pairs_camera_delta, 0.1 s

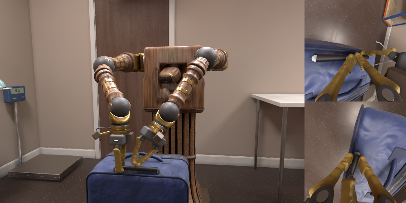R -111 228 768, 0 100 8, 15 -8 99, 14. L -56 209 756, -56 82 -13, -74 -56 -37, 0. Camera 947, -1 -99 -12

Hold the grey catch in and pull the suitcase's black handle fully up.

R: position x=+0 y=-29 z=-4 rotation rx=-0.2 ry=-0.5 rz=+0.0 grip=-14 | L: position x=+0 y=-20 z=-3 rotation rx=-0.1 ry=-0.1 rz=+0.0
